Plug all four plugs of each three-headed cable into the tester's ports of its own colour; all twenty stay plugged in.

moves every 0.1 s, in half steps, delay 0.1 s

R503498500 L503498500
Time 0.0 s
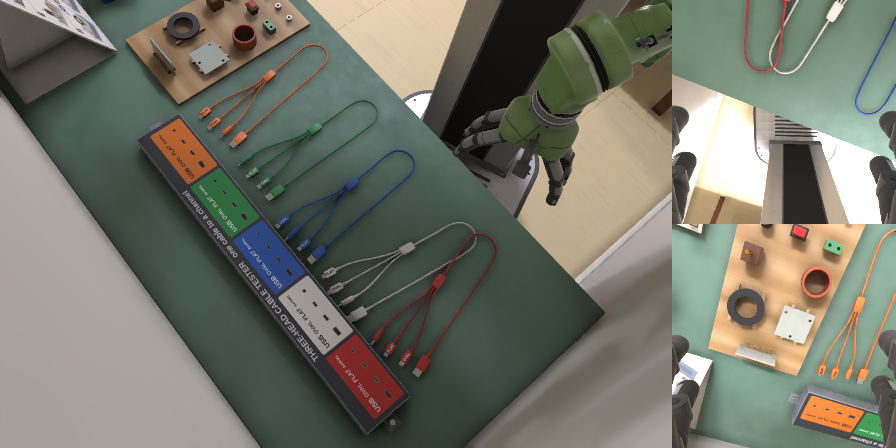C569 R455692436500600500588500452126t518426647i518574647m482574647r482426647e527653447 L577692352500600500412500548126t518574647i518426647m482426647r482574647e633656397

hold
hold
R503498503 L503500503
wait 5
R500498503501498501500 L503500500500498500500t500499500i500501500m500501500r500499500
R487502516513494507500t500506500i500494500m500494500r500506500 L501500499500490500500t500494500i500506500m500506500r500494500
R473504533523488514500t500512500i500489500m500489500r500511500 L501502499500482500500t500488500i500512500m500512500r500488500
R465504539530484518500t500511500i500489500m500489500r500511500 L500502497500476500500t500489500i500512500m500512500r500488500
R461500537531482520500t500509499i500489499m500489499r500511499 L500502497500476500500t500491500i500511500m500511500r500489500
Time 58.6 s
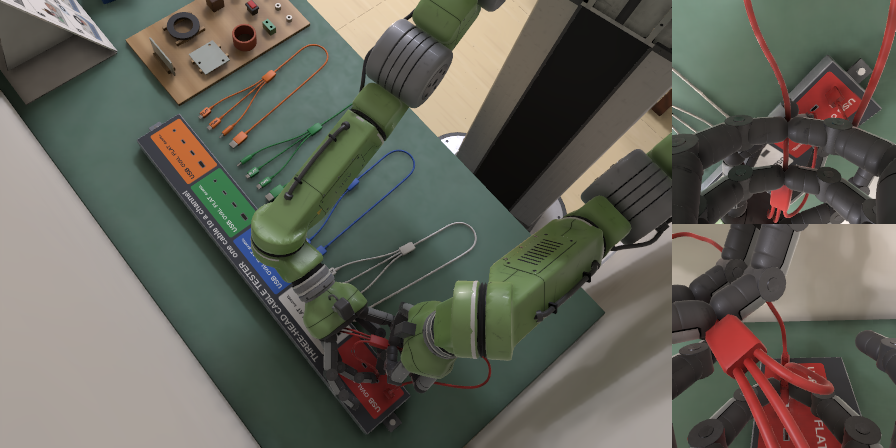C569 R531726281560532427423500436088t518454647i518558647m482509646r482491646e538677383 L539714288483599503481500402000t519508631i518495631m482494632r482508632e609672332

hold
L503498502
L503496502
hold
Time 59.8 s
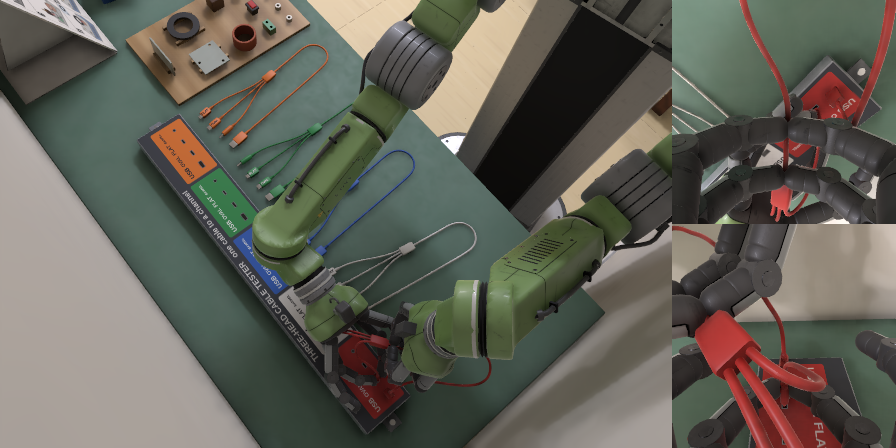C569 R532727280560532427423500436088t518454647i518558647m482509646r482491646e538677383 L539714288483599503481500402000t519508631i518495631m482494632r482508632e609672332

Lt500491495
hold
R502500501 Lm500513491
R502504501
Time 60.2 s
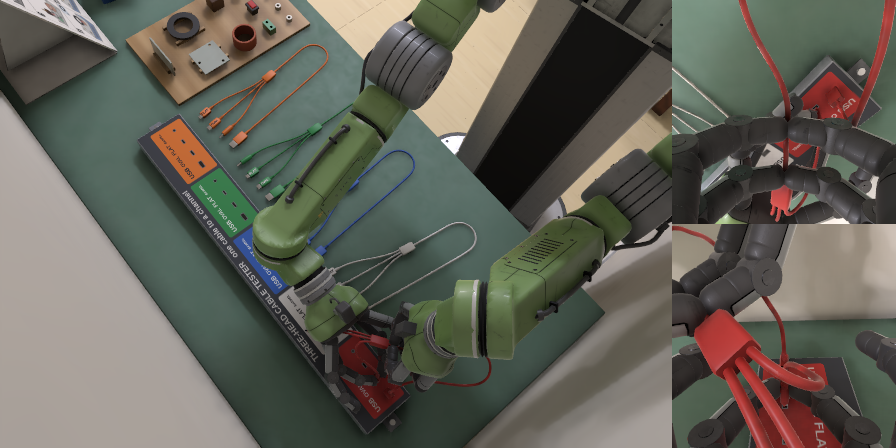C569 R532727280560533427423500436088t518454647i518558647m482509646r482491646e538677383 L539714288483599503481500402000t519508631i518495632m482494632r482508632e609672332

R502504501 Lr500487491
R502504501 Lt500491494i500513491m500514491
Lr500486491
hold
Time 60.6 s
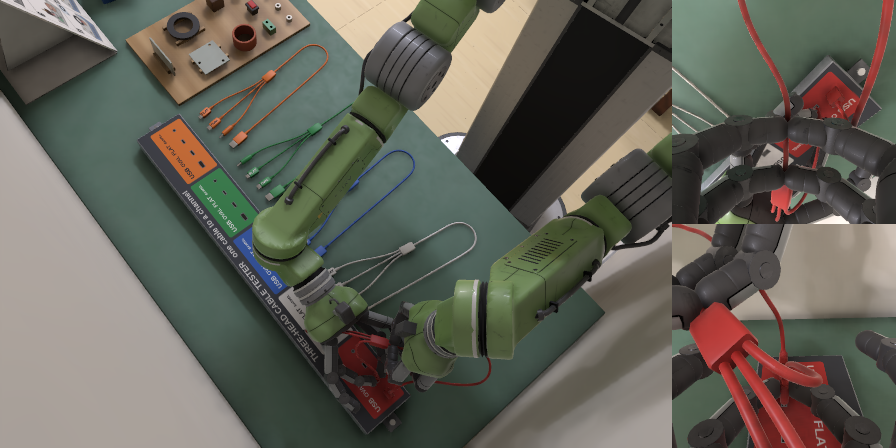C569 R532727280560532427423500436088t518454647i518558647m482509646r482491646e538677382 L539714288483599503481500402000t519508631i518495631m482494632r482508632e609672332

Lt500490494i500514491m500515490r500485490
Lt500490493i500514490
Rm500490494r500510494 Li500515490m500516489r500484489
Rm500486492r500516491 Li500515489
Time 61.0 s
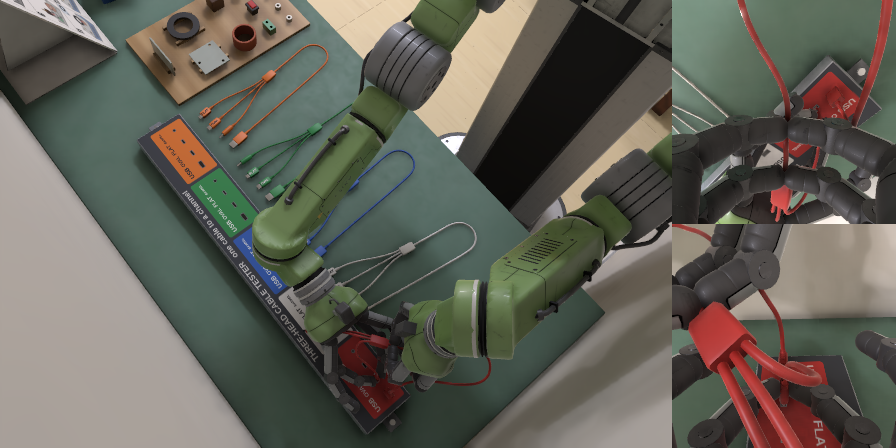C569 R532727280560532427423500436088t518454647i518558647m482509646r482491646e538677382 L539714288483599503481500402000t519508631i518495631m482494632r482508632e609672332

Lt500489493i500516489m500517489
Rm500486492r500515492
hold
hold
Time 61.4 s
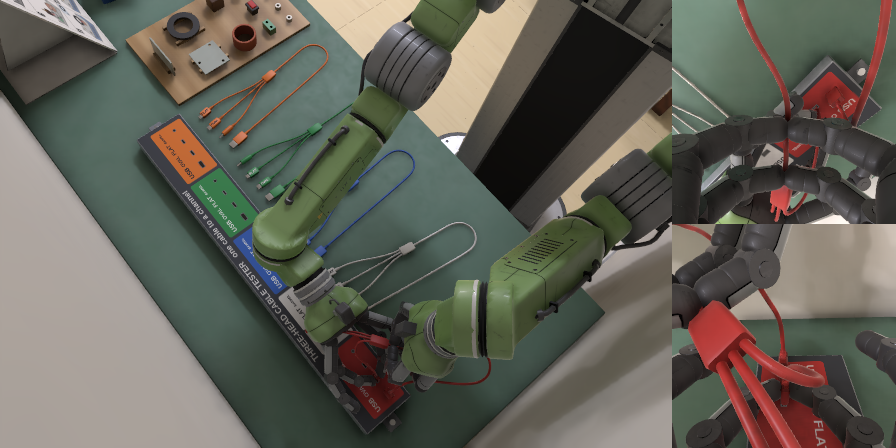C569 R532728280560533427423500436088t518454647i518558647m482509645r482492644e538677382 L539714288483599503481500402000t519508631i518495631m482494632r482508632e609672332

Lt500492495i500511493m500512492r500488492
hold
hold
hold
R504500501 L502502501i500512492m500513492
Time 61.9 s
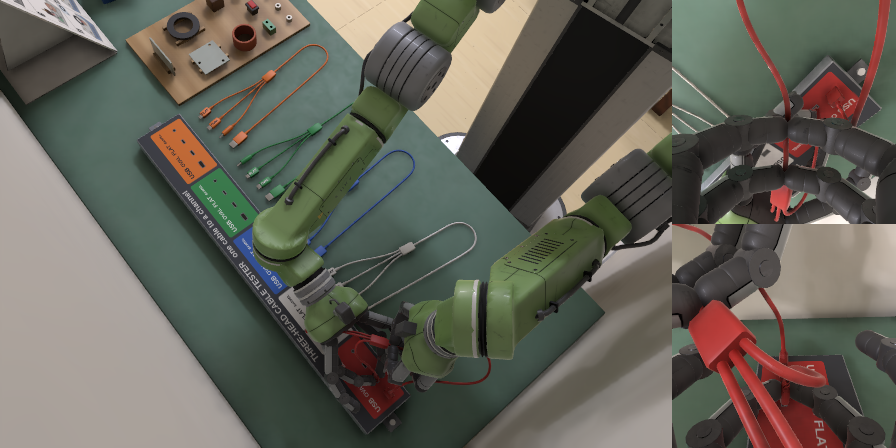C569 R532728280560532427423500436088t518454647i518558647m482509645r482492644e538677382 L539714288483599503481500402000t519508631i518495632m482494632r482508632e609672332

R506502499 L502506501r500487492
L502508501t500491494m500514491r500487491
L502508501t500492495i500511493m500512492r500488492
L502506501
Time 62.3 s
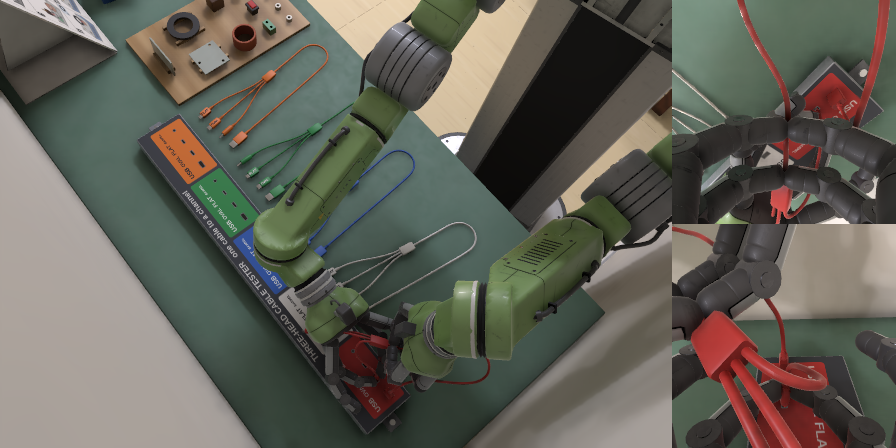C569 R532728280560532427423500436088t518454647i518558647m482510645r482492644e538677382 L539716288483598503481500402000t519508631i518495632m482494632r482508632e609673332

R500500503
hold
R502502504
R503504502
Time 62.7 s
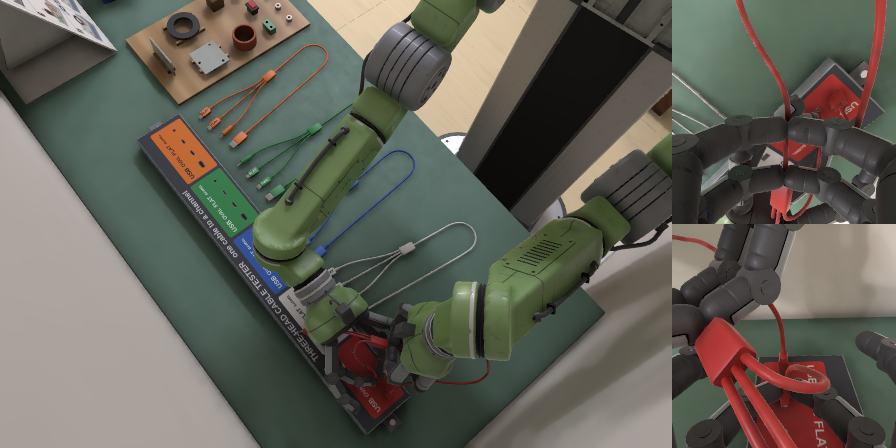C569 R532728280560532427423500436088t518454647i518558647m482510645r482492644e538677382 L539716288483598503481500402000t519508631i518495632m482494632r482508632e609673332

R503506502
hold
hold
Li500512492m500513492
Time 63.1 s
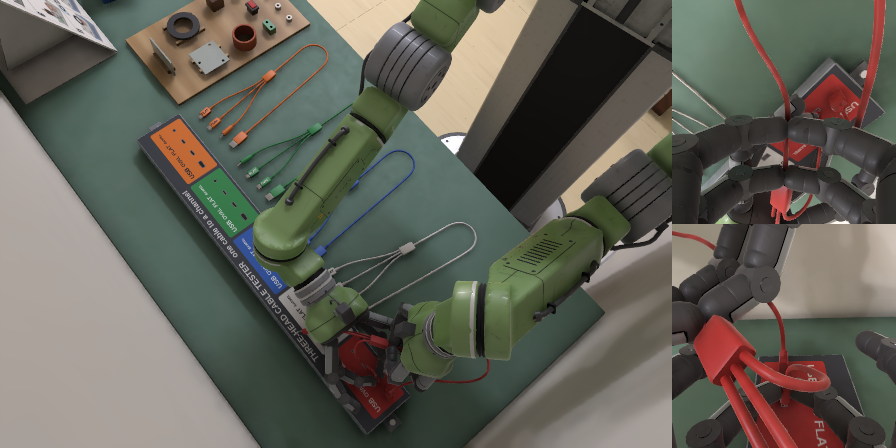C569 R532728280560532427423500436088t518454647i518558647m482510645r482492644e538677382 L539716288483599503481500402000t519508631i518495632m482494632r482508632e609673332

Lr500487492
Lt500491494m500514491r500487491
Li500513491r500486491
hold
R504502501 Li500514490m500515490r500485490
R504498501 Lt500490493
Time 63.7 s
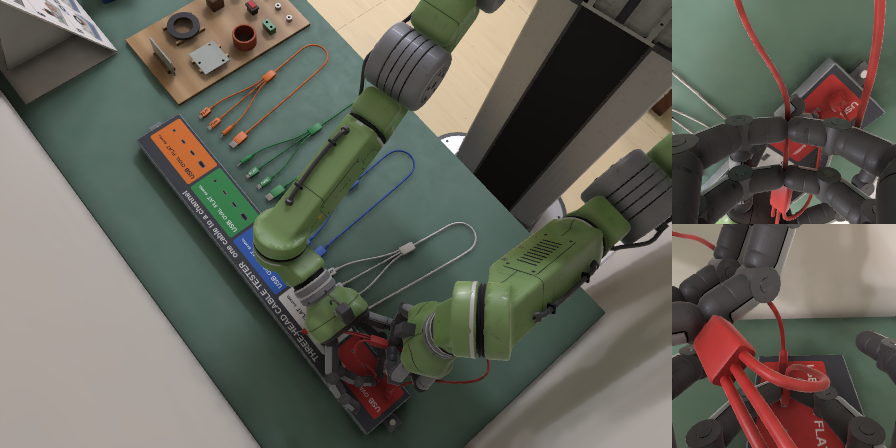C569 R532728280560532427423500436088t518454647i518558647m482510645r482492644e538677382 L539716288483599503481500402000t519508631i518495632m482494632r482508632e609673332

R504498501 Li500515490m500516489
R504498501 Lt500491494i500513491m500514491r500487491
R506498499 Lt500492495i500511493m500512492r500488492
hold
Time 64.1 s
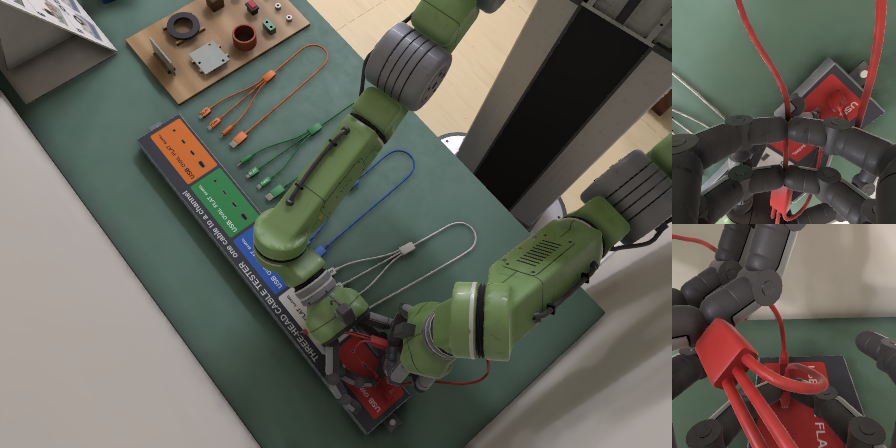C569 R532728280560533427423500436088t518454647i518558647m482510645r482492644e538677382 L539716288483599503481500402000t519508631i518495632m482494632r482508632e609673332

R503500500
hold
R502500501
hold
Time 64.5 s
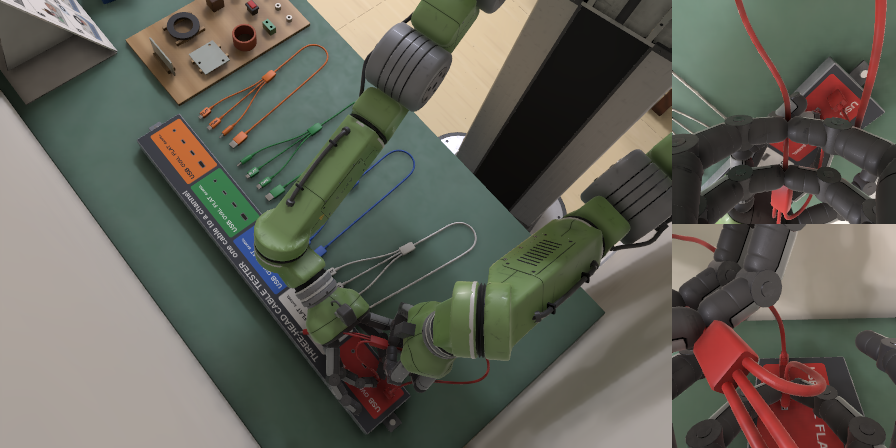C569 R532728280560532427423500436088t518454647i518558647m482510645r482492644e538677382 L539716288483599503481500402000t519508631i518495632m482494632r482508632e609673332

hold
hold
R503502502 Li500512492m500513492
R503504502 Lr500487492
R503506502 Lt500491494m500514491
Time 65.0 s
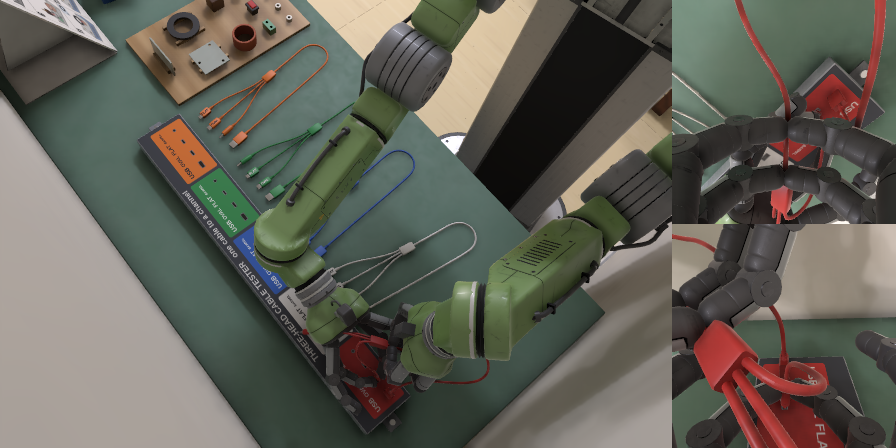C569 R532728280560532427423500436088t518454647i518558647m482510645r482492644e538677382 L539716288483599503481500402000t519508631i518495632m482494632r482508632e609673332

R503508502 Li500513491r500487491
Lr500486491
hold
Li500514490m500515490r500485490
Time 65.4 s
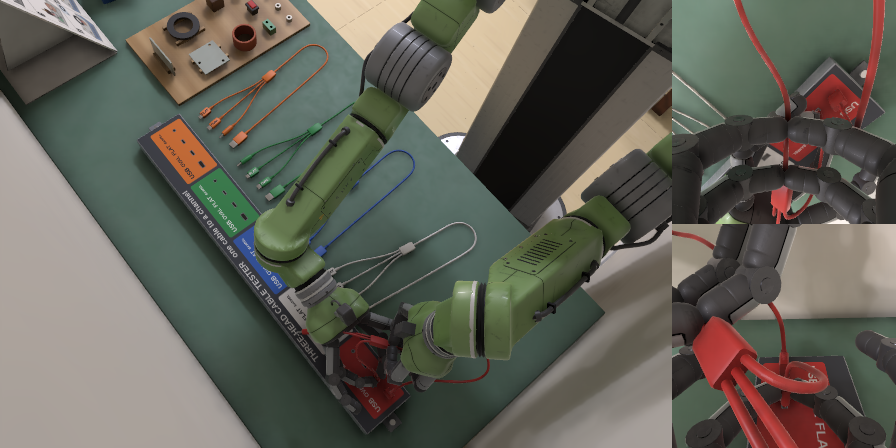C569 R532728280560532427423499436088t518454647i518558647m482510645r482492644e538677382 L539716288483599503481500402000t519508631i518495632m482494632r482508632e609673332

Lt500490493
Li500515490m500516489
Lr500484489
Lt500489493i500516489m500517489
R505508504 Lm500517488
R505510504 Lt500489492i500516488r500483488
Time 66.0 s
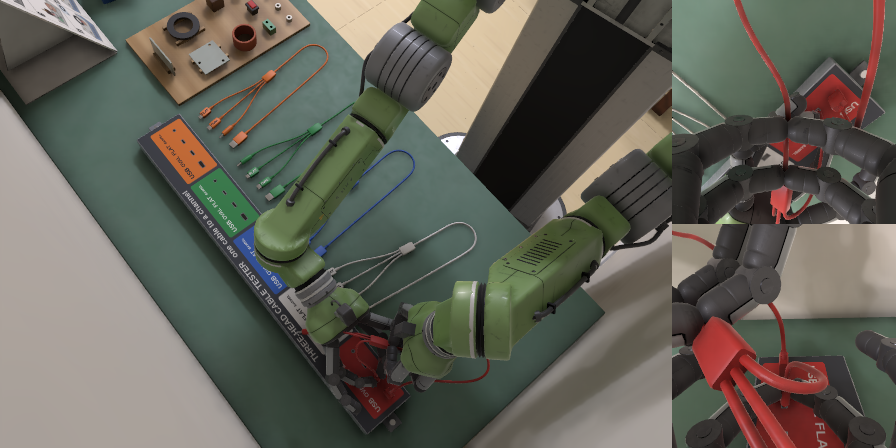C569 R532728280560532427423500436088t518454647i518558647m482510645r482492644e538677382 L539716288483599503481500402000t519508631i518495631m482494632r482508632e609673332

Li500517488m500518488
R503510502 Lt500488492r500482488
Li500517487m500518487r500482487
Li500518487m500519487
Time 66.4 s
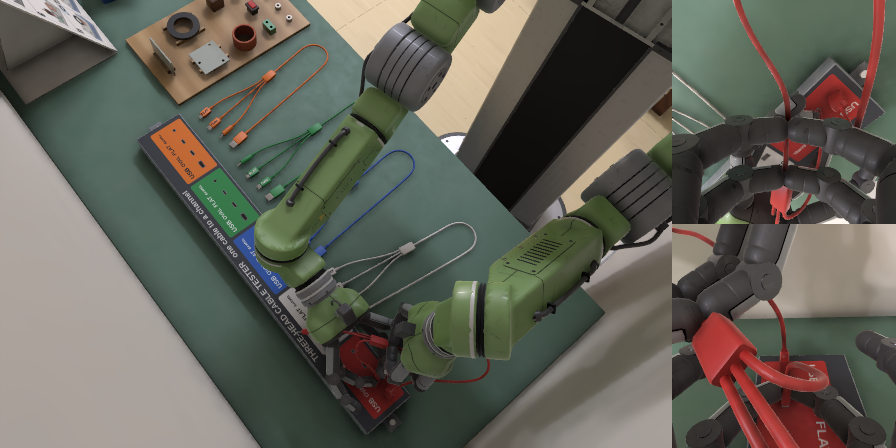C569 R532728280560532427423499436088t518454647i518558647m482510645r482492644e538677382 L539716288483599503481500402000t519508631i518495631m482494632r482507632e609673332

Lt500487491m500519486
Li500518486r500481486
R504506501 Li500519486m500520486
R506504499 Lm500520485r500480485
R506502499 Li500519485
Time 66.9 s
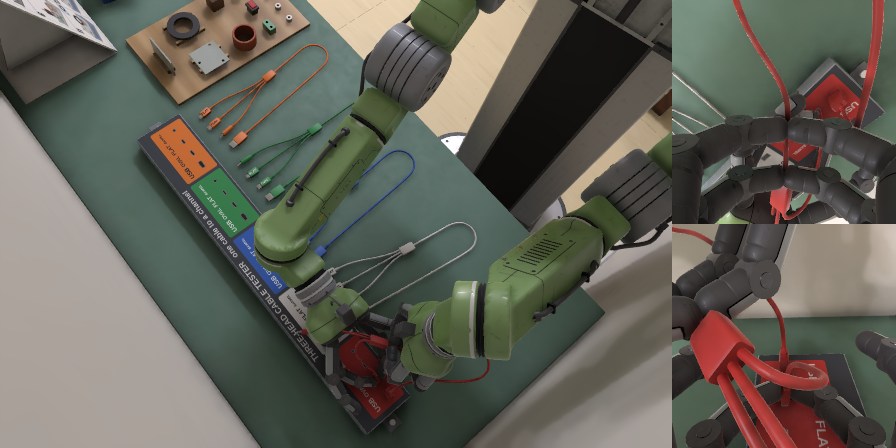C569 R532729280560532427423500436088t518454647i518558647m482510645r482492644e538677381 L539716288483599503481500402000t519508631i518495631m482494632r482507632e609673332

R506500499
Lt500490493i500515490m500516489r500485490
Lt500493495i500511493m500512493r500489493
R504502501
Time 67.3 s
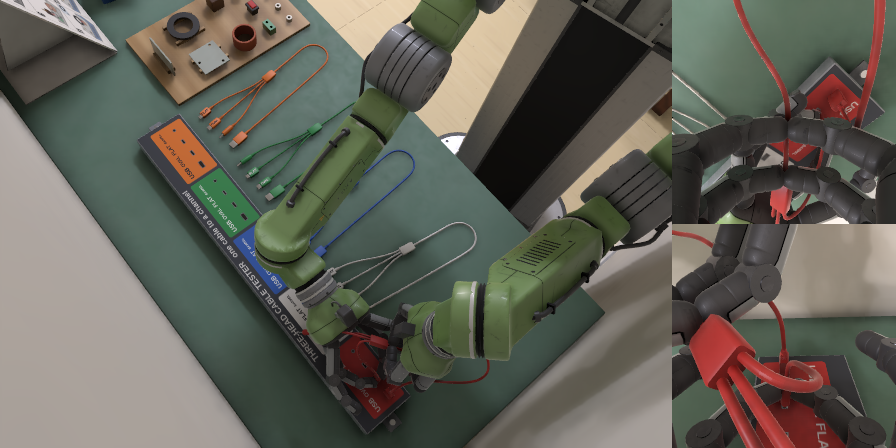C569 R532728279560533427423500436088t518454647i518558647m482510645r482492644e538677382 L539716288483599503481500402000t519508631i518495631m482494632r482507632e609673332

Lt500492495
hold
Rt500510500i500492500
Rt500529500i500472500
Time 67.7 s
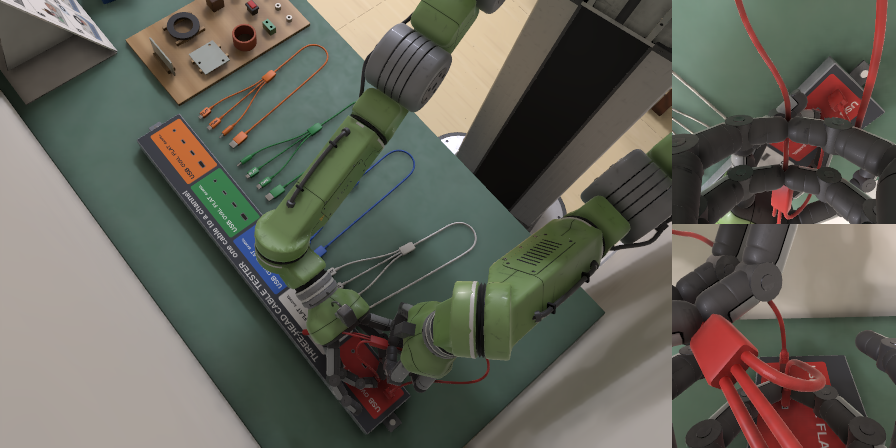C569 R532728280560533427423500436088t518454647i518557647m482510645r482492644e538677382 L539716288483599503481500402000t519508631i518495632m482494632r482508632e609673332

Rt500531500i500476502
Rt500525499i500479501
Ri500482500
Ri500481499
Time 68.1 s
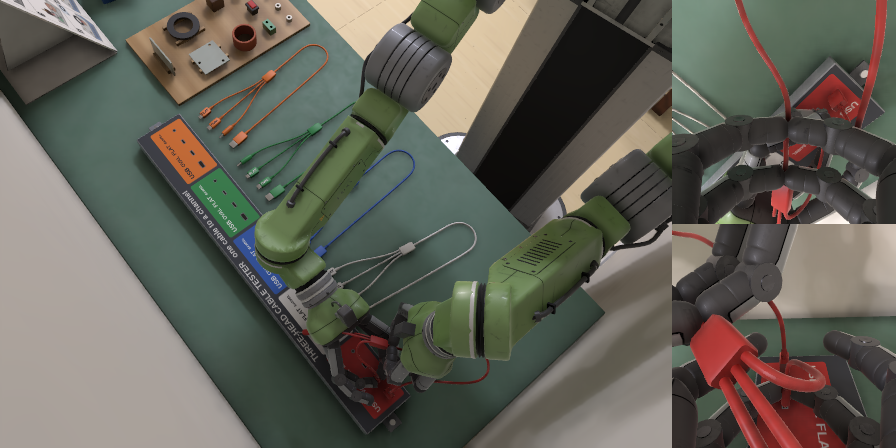C569 R532728280560533427423500436030t518486647i518532648m482510645r482492644e538677382 L539716288483599503481500402000t519508631i518495632m482494632r482508632e609673332

Rt500501500i500482498
hold
hold
hold
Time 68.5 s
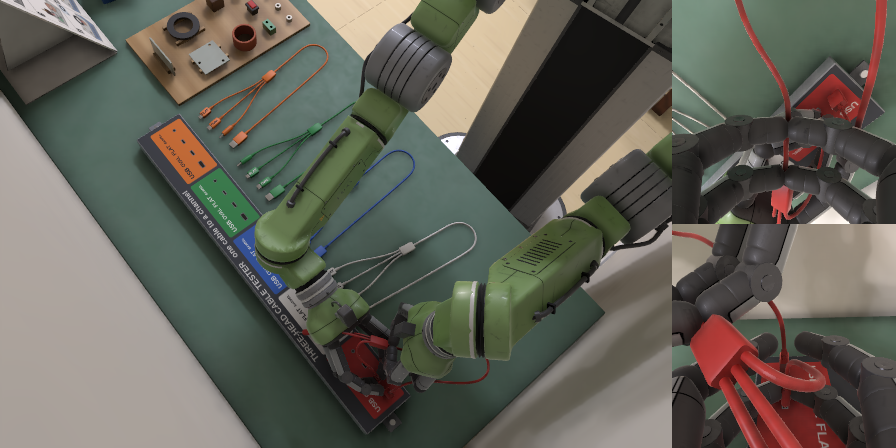C569 R532728280560533427423500436008t518489646i518513647m482510645r482492644e538677382 L539716288483599503481500402000t519508631i518495632m482494632r482508632e609673332

Rt500504500i500495500m500504502r500494503
hold
Rt500505500i500496500
Rt500505500i500495500
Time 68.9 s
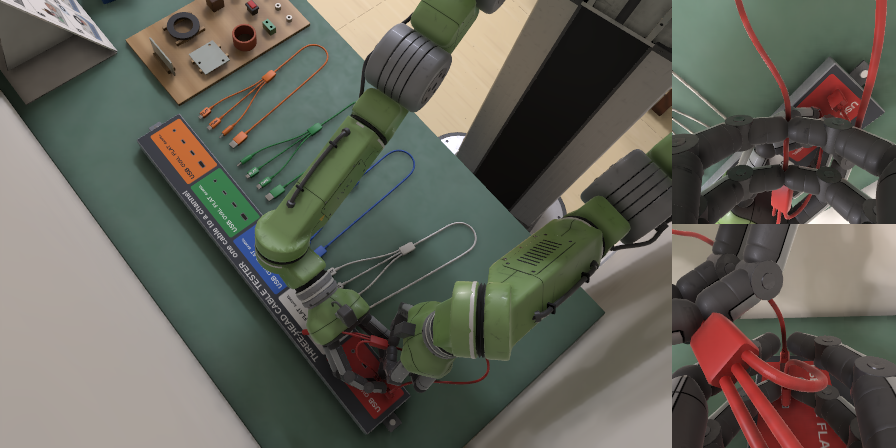C569 R533729280560533427423500436001t518492646i518509647m482513646r482488646e538678381 L539716288483599503481500402000t519508631i518495632m482494632r482508632e609673332

Rt500504498i500493497m500493498r500507498
Rt500516491i500476487m500475488r500526488
Rt500521487i500469480m500468482r500532482
Rt500514492i500479488m500480490r500519490
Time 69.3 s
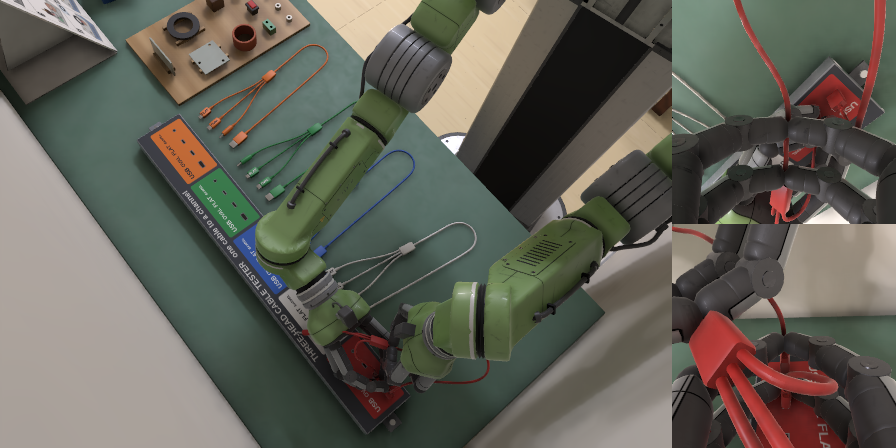C569 R533729279560532427423500436000t518495646i518506646m482506644r482495644e538678381 L539716288483598503481500402000t519509631i518495632m482494632r482508632e609673332

Rt500506497i500490495m500496498r500504498
Rt500500499i500498499m500504502r500496502
Rm500504501r500496501
Rt500501499i500498499m500505501r500495501
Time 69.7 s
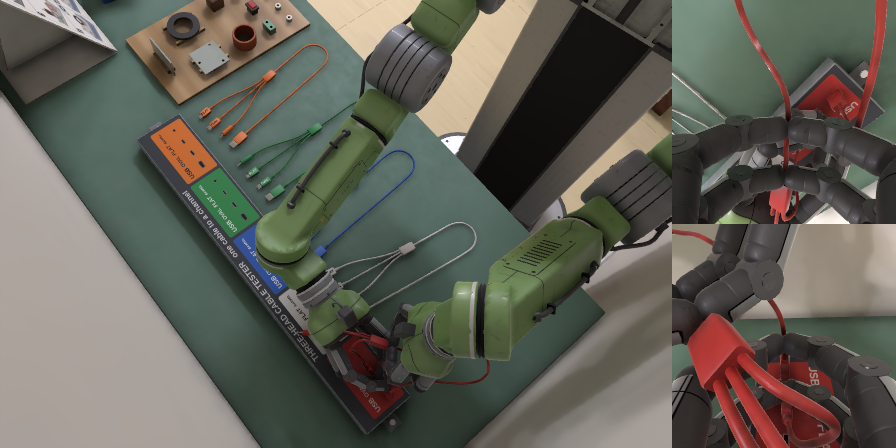C569 R533729279560532427423500436000t518494646i518506646m482505644r482496644e538678381 L539716288483599503481500402000t519509631i518495632m482494632r482508632e609673332

hold
Rm500501500
Rm500499500r500500501
Rm500498500r500501500
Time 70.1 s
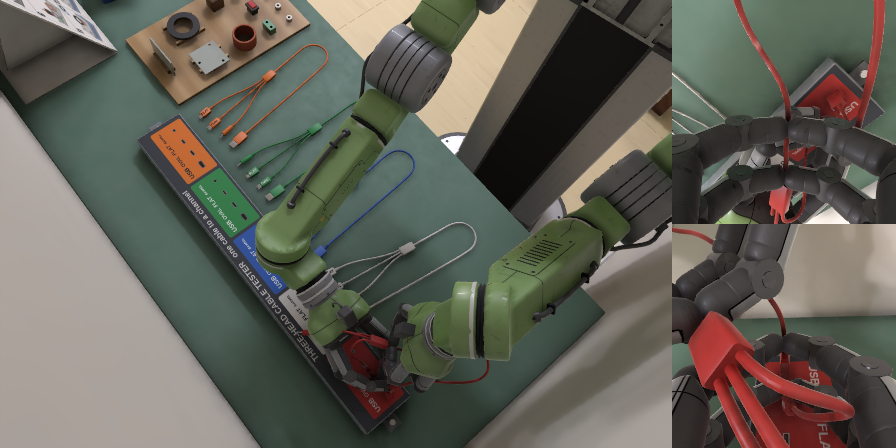C569 R533729279560533427423500436000t518493646i518506646m482510645r482492644e538678382 L539716288483599503481500402000t519509631i518495632m482494632r482508632e609673332

hold
hold
Rm500498500r500501500
Rt500499500i500501500m500501500r500497502
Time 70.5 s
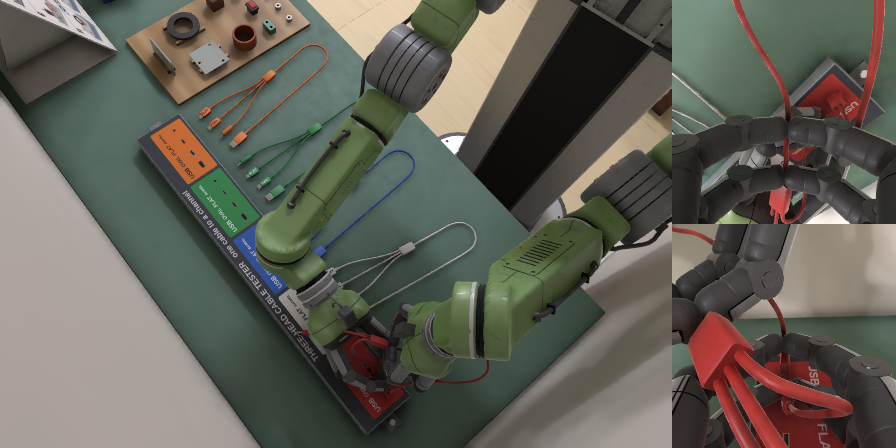C569 R533729279560533427423500436000t518493646i518506646m482509645r482492645e538678382 L539716288483599503481500402000t519509631i518495632m482494632r482508632e609673332

Rt500476501i500513500m500511499r500485502
Rt500473502i500516502m500510498
Rt500472502i500521505m500510498r500486501
Rt500478499i500523504m500515500r500489500
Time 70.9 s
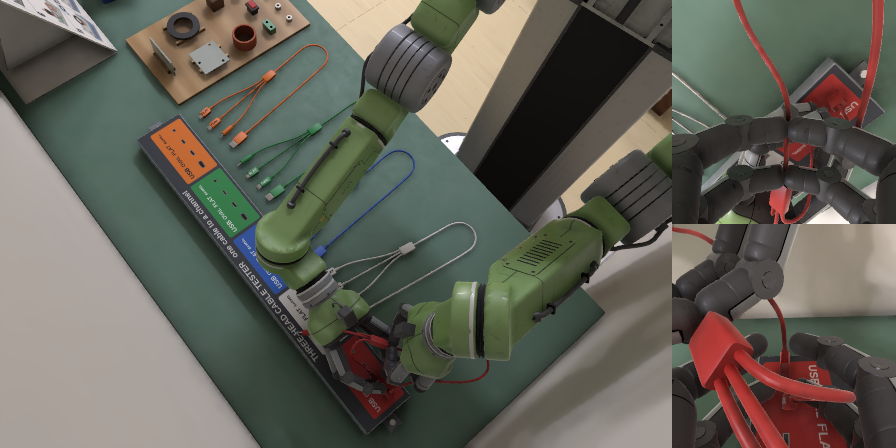C569 R533729279560533427423500436031t518471647i518518647m482516644r482480646e538678382 L539716288483599503481500402000t519509631i518495632m482494632r482508632e609673332

Rt500486499i500521502m500511502r500493500
Ri500517499m500508503
Rt500498500i500516498m500502502
Ri500516497
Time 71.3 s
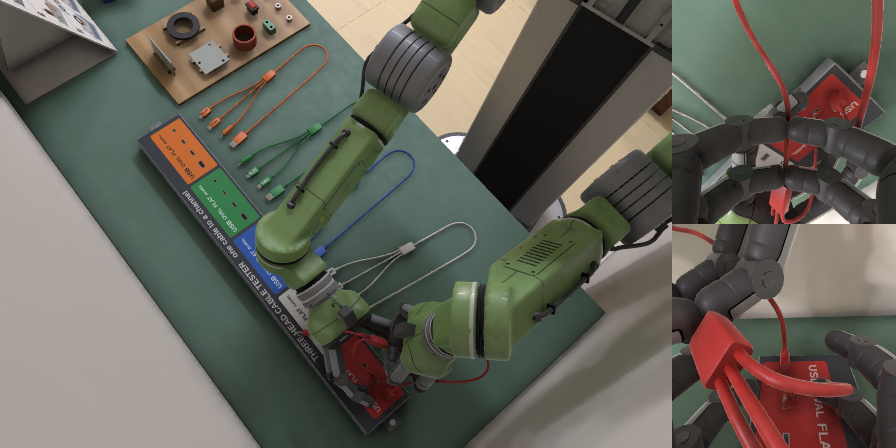C569 R533729279560533427423500436071t518454647i518541650m482528646r482472647e538678382 L539716288483599503481500402000t519509631i518495632m482494632r482508632e609673332

Ri500514497
hold
Lm500512492
hold
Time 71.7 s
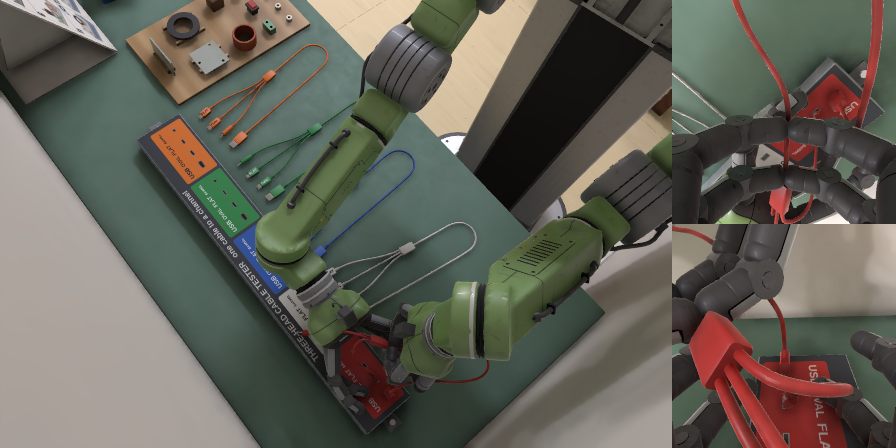C569 R533729279560533427423500436086t518454647i518556647m482528646r482472647e538678382 L539716288483599503481500402000t519509631i518495632m482494632r482508632e609673332

hold
R499494504
R492488507
R488484509
R488482509
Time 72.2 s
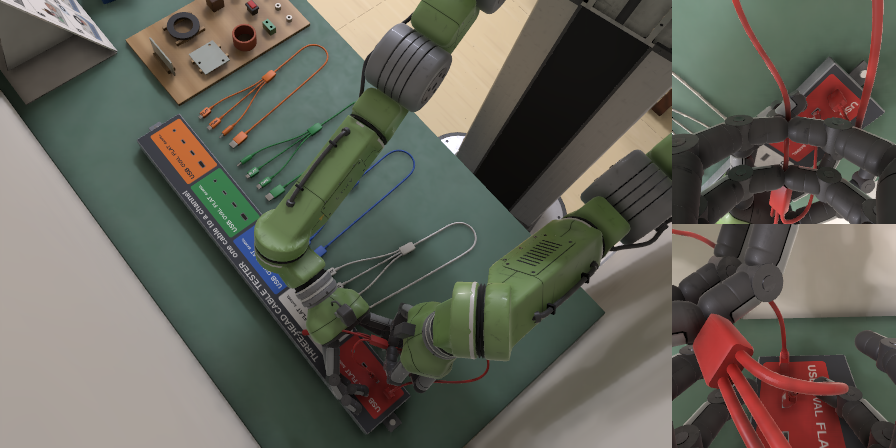C569 R531727280560533427423500436087t518454647i518557647m482528646r482472647e538677382 L539716288483599503481500402000t519509631i518495632m482494632r482508632e609673332

R492486507
hold
hold
Rm500498501r500502500
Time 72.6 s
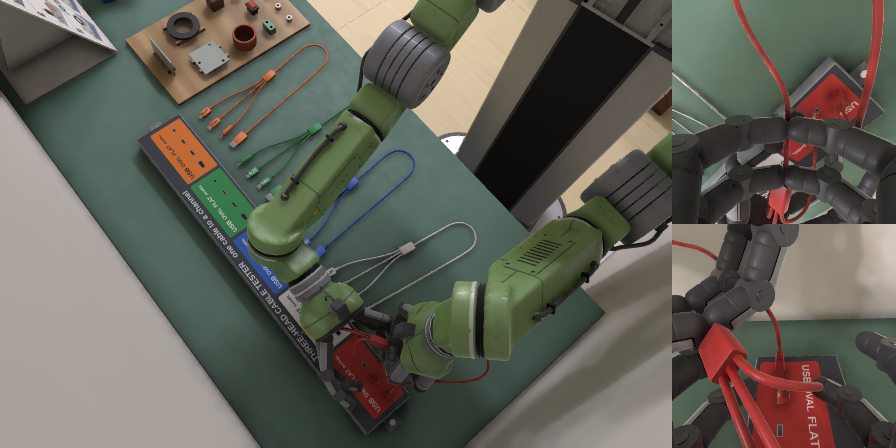C569 R530726281560533427423500436087t518454647i518557647m482528646r482472647e537677383 L539716288483599503481500402000t519509631i518495632m482494632r482508632e609673332

Rm500489502r500512501
Rm500487500r500514500
Rm500485499r500514499
Rm500484497r500516497
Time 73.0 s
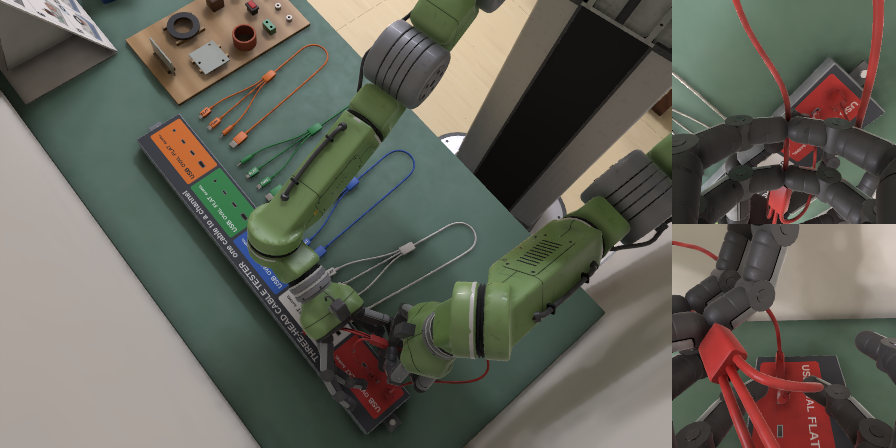C569 R530726281560533427423500436087t518454647i518557647m482516647r482484647e537677383 L539716288483599503481500402000t519509631i518495632m482494632r482508632e609673332

hold
Rm500492498
Rm500492497r500508497
Rm500488495r500512495
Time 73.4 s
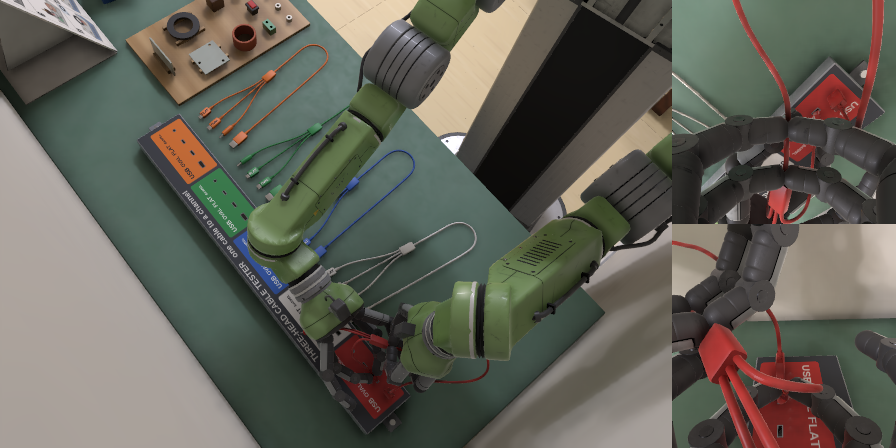C569 R530726281560533427423500436087t518454647i518557647m482509646r482491646e537677383 L539716288483599503481500402000t519509631i518495632m482494632r482508632e609673332

Rm500485493r500515493
Rm500482491r500519491
Rm500480490r500520490
Rm500480489r500520489
